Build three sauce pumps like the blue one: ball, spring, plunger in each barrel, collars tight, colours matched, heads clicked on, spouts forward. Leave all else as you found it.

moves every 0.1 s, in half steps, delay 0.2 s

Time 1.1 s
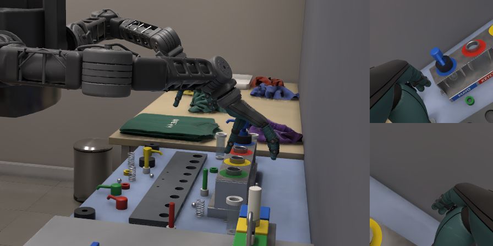C513 R548598599500600500599500483096t515488623i521606624m504606625r487607622e465541531 L513588692500600500401500517096t515512623i521394624m504394625r487393622e430533767

hold
R500496500 L500496500
R500488500e500488500 L500488500e500488500
R500476500e500474500 L500474500e500474500
R500464500e500462500 L500464500e500462500
R500454500e500456500 L500454500e500458500
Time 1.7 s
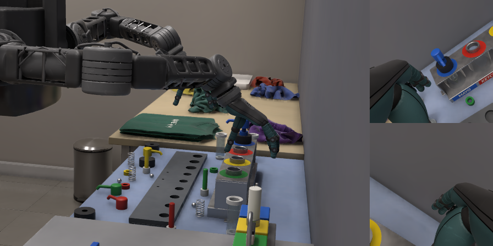C513 R548596599500600500599500483096t515488623i521606624m504606625r487607622e465540531 L513586692500600500401500517096t515512623i521394624m504394625r487393622e430533767

R500444500e500452500 L500446500e500454500
R500446500e500452500 L500448500e500454500
R500452500e500452500 L500452500e500454500
R500456500e500454500 L500454500e500454500
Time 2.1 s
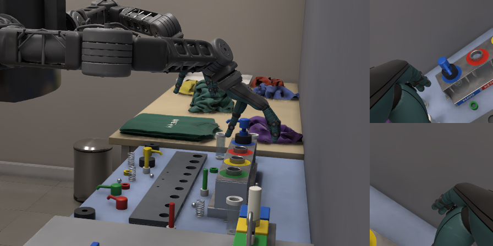C513 R548586599500600500599500483096t515488623i521606624m504606625r487607622e465531531 L513576692500600500401500516096t515512623i521394624m504394625r487393622e430524767

R500454500e500454500 L500454500e500454500
R500456500e500454500 L500454500e500454500
R500456500e500456500 L500456500e500454500
R500456500e500456500 L500456500e500454500
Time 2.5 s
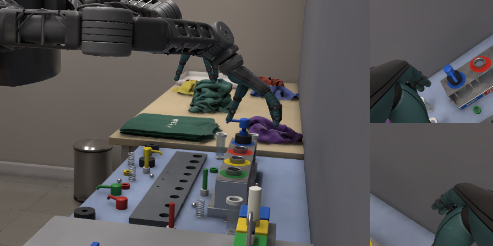C513 R548576599500600500599500483096t515488623i521606624m504606625r487607622e465521531 L513566692500600500401500516096t515512623i521394624m504394625r487393622e430514767

R500454500e500454500 L500456500e500454500
R500454500e500454500 L500454500e500454500
R500456500e500454500 L500454500e500454500
R500456500e500454500 L500456500e500454500
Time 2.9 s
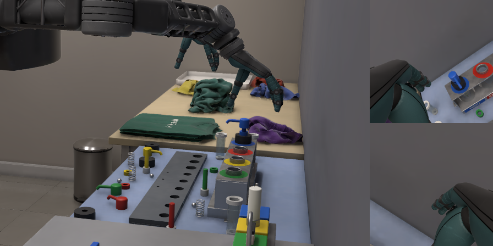C513 R548566599500600500599500483096t515488623i521606624m504606625r487607622e465511531 L513556692500600500401500516096t515512623i521394624m504394625r487393622e430504767

R500460500e500458500 L500460500e502456500
R500470500e500464500 L500470500e502460500
R500482500e500476500 L500482500e502472498
R500494500
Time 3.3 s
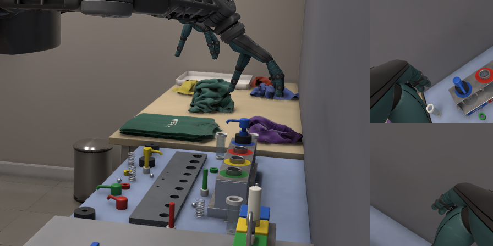C513 R548557599500600500599500483096t515488623i521606624m504606625r487607622e465502531 L513547692500600500401500516096t515512623i521394624m504394625r487393622e430494767

hold
hold
hold
hold
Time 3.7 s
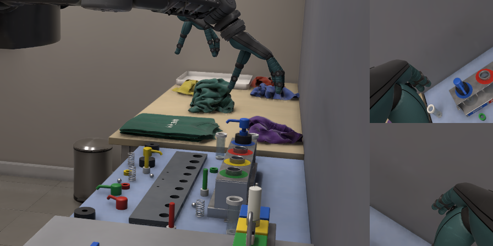C513 R548556599500600500599500483096t515488623i521606624m504606625r487607622e465499531 L513546692500600500401500517096t515512623i521394624m504394625r487393622e430490767

hold
R498502502502500502500
R494504506506502504500
R489510509509502507500
R485514515515502509500
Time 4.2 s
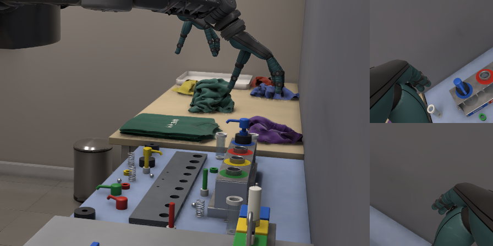C513 R548556599499600501599501483096t515488623i521606624m504606625r487607622e465499531 L513546692500600500401500517096t515512623i521394624m504394625r487393622e430490767

R478516518521504512500
R472518524525506516500e495512490
R468518528528506520500e495510490
R465518533534508523500e493516487
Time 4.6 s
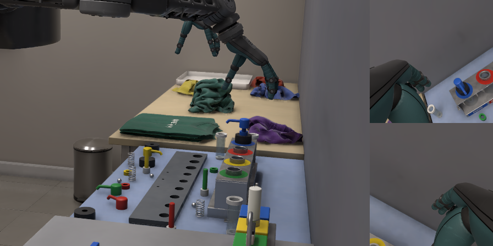C513 R544559603492599514598511481096t515488623i521606624m504606625r487607622e465502530 L513546692500600500401500517096t515512623i521394624m504394625r487393622e430490767

R461516537538510525500e491524485
R457510541542512529500e489530485
R457502543546514532500e487530483
R457496543549518534500e485530481
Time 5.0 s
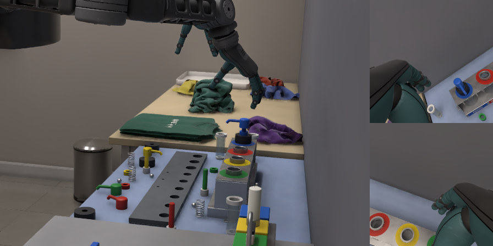C513 R534562613475587543591536481096t515488623i521606624m504606625r487607622e463507527 L513546692500600500401500516096t515512623i521394624m504394625r487393622e430490767

R457486543551520536500e484530479
R461474541555520538500e482532478
R465466537557522543500e480534478
R471456532559526547500e478534478
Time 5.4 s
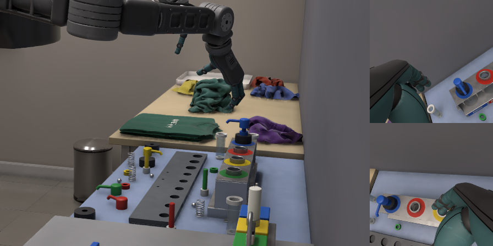C513 R525559622465561571578561487096t515488623i521606624m504606625r487607622e460511524 L513546692500600500401500517096t515512623i521394624m504394625r487393622e430490767

R478446524558528549500e476536478
R489438513560530549500e472536476
R500430504562532551500e470534476
R513422491566534553500e470534478
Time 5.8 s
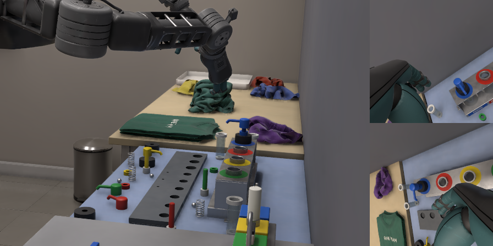C513 R520547629468512594552585506096t515488623i521606624m504606625r487607622e456519519 L513546692500600500401500517096t515512623i521394624m504394625r487393622e430490767

R524416480568534555500e468536479
R537414465568538555500e468534479
R550414448568540557500e466530479
R557420432569542562500e465530481
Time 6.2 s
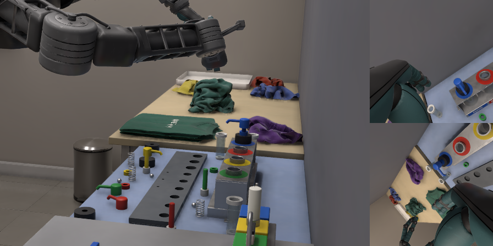C513 R524528626499459591521589541096t515488623i521606624m504606625r487607622e449526514 L513546692500600500401500517096t515512623i521394624m504394625r487393622e430490767

R565432415569544564500e463528481
R568450401569546568500e463528483
R567472387567546571500e461526483
R560502378566544575500e459526483
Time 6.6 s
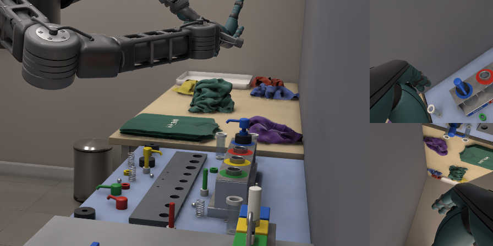C513 R541510606556432547503559581096t515488623i521606624m504606625r487607622e440533509 L513546692500600500401500517096t515512623i521394624m504394625r487393622e430490767

R548530373564544577500
R532558374562542579500
R512578379560540581500e451526484
R493594385556536581500e449524484
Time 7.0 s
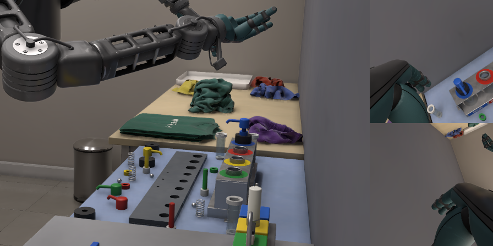C513 R553516577594467497510519598096t515488623i521606624m504606625r487607622e431538505 L513546692500600500401500517096t515512623i521394624m504394625r487393622e430490767

R472604399554532580500e449520484
R455606414550530578500e451516486
R439604429546528574500e451514486
R426596444543524570500e453510488
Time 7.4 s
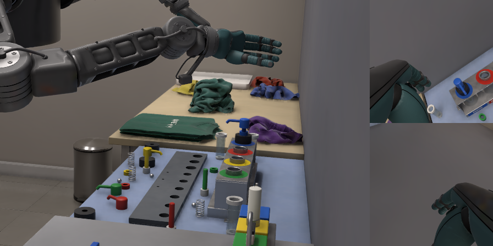C513 R550537556594524474528493596096t515488623i521606624m504606625r487607622e423541502 L513546692500600500401500517096t515512623i521394624m504394625r487393622e430490767

R417584455537520567500e455506488
R412568467533516563500e459502489
R412556477530514558500e463502489
R413544485526512554500e467500491
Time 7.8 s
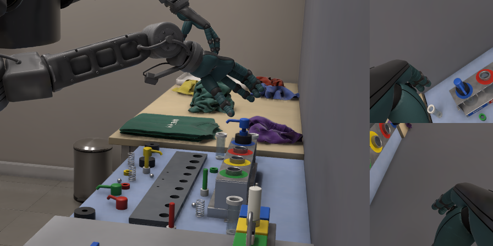C513 R533558545564573476549486586096t515488623i521606624m504606625r487607622e413543499 L513546692500600500401500517096t515512623i521394624m504394625r487393622e430490767

R417534489524510550500e471498492
R422524492521508544500e473496492
R430516495517506537500e476496494
R438510499513504533500e480496496
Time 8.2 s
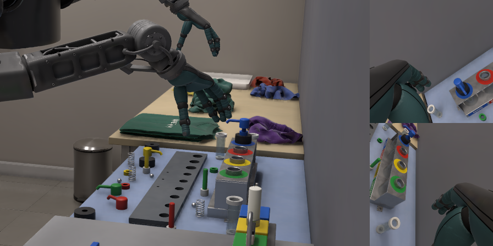C513 R511569542526596490561492578096t515488623i521606624m504606625r487607622e403543497 L513546692500600500401500517096t515512623i521394624m504394625r487393622e430490767

R448508500510502527500e484496497
R458504499508500523500e488498497
R468500499507500517500e492498497
R480500500505502510500e494498498
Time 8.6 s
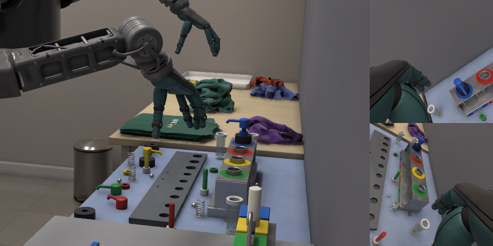C513 R499571542507600497564498577096t515488623i521606624m504606625r487607622e400542496 L513546692500600500401500517096t515512623i521394624m504394625r487393622e430490767

R490500499502500506500
R498500500500500502500
hold
hold
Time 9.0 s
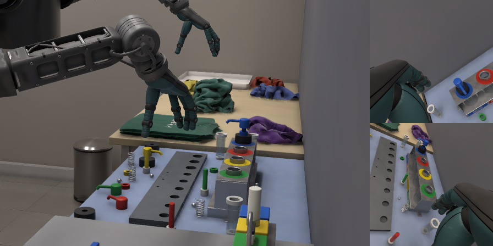C513 R495571542500600500564500577096t515488623i521606624m504606625r487607622e398542496 L513546692500600500401500517096t515512623i521394624m504394625r487393622e430490767

hold
B500507500
R500500500 B500522499
B500538499
B500548499
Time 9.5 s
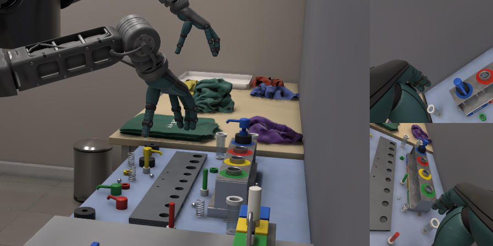C513 R495571542500600500564500577096t515488623i521606624m504606625r487607622e399542496 L513546693500600500401500517096t515512623i521394624m504394625r487393622e430490768

B500550499
B500544498
B500530499
B500513499
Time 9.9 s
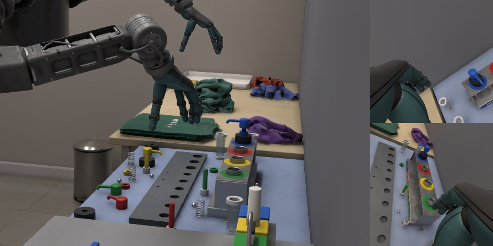C513 R498571561500600500565500576096t515488623i521606624m504606625r487607622e401542514 L516545711500600500401500517096t515512623i521394624m504394625r487393622e434490785

hold
hold
hold
hold
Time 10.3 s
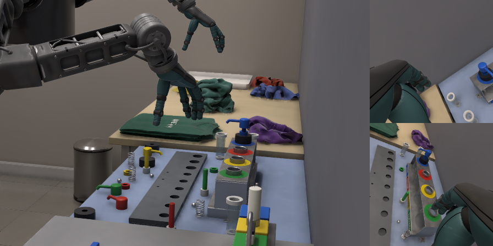C513 R499571568500600500565500576096t515488623i521606624m504606625r487607622e402542523 L518546719500600500401500517096t515512623i521394624m504394625r487393622e436490794

hold
hold
hold
hold
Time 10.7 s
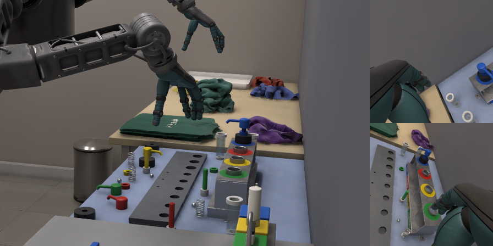C513 R499571568500600500565500576096t515488623i521606624m504606625r487607622e402542522 L518546718500600500401500517096t515512623i521394624m504394625r487393622e436490793

Rm500499500
Ri498500500m500485500r500492501
Ri496500500m500453485r500462496
Ri495500500m501446465r502438471
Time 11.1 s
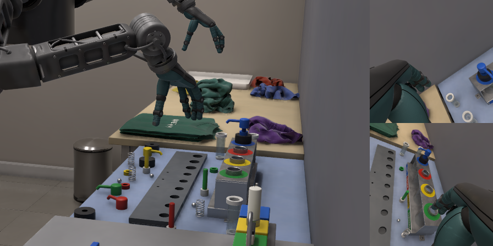C513 R499571568500600500565500576096t515488623i521606624m504606625r487607622e402542522 L518546718500600500401500517096t515512623i521394624m504394625r487393622e436490793

Rm502461454r502449450
Ri498500500m502484466r503475456
Rr501496475
hold
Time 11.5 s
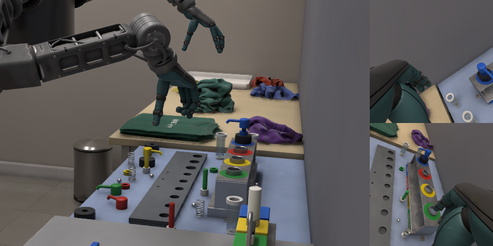C513 R499571568500600500565500576072t515488623i516604624m505546584r490541582e402542522 L518546718500600500401500517096t515512623i521394624m504394625r487393622e436490793

Rr500501496
R502500500500502500500t500511501i500489501
R506498498500506500500i500489502
R520506495500512500500t500514501i500486501
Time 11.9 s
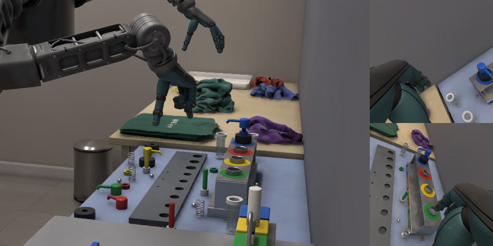C513 R499571568500600500565500576072t515488623i515606624m506543575r490540567e402542522 L518546718500600500401500517096t515512623i521394624m504394625r487393622e436490793

R539520491500518500500t500512500i500488500
R553536488500522498500t500513500i500489500
R565550487500526498500t500505500i500498500r500500499
R571562485500526498500t501519498i501483498m500500497r500500498
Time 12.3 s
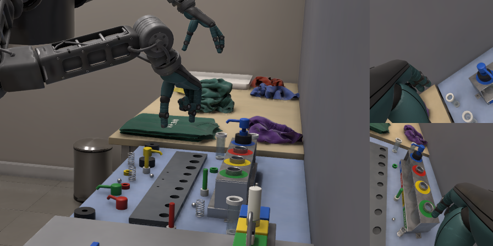C513 R505574566500600500572500569044t515506625i515586626m506543575r490540567e406545525 L518546718500600500401500517096t515512623i521394624m504394625r487393622e436490793

R573564483500526498500t500504500i500495500m500500499r500500499
R569566483498524498500t501520497i502479497m500500498r500500498
R567568485498524498500t499494500i499506500m500500501r500500501
R563566486498524500500
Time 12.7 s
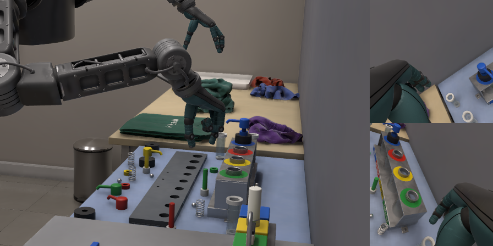C513 R520586563501600501584499554025t516519624i516575625m506543573r490540565e415552532 L518546718500600500401500517096t515512623i521394624m504394625r487393622e436490793

R553560488498522500500t499489501
R541548489498518498500m500500501
R527538492500514498500
R516526495500510498500
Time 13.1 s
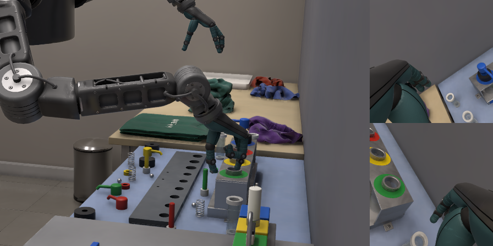C513 R531598561500600500591500541032t515515624i515579625m506543574r490540566e421555537 L518546718500600500401500517096t515512623i521394624m504394625r487393622e436490793

R508516499498506498500
hold
R500502500500502500500
hold
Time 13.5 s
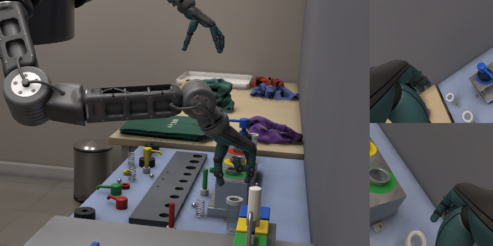C513 R536605560502600499594499534034t515513624i515580625m506543574r490540566e424557541 L518546718500600500401500517096t515512623i521394624m504394625r487393622e436490793

hold
R502520500
R504540502
R506548504
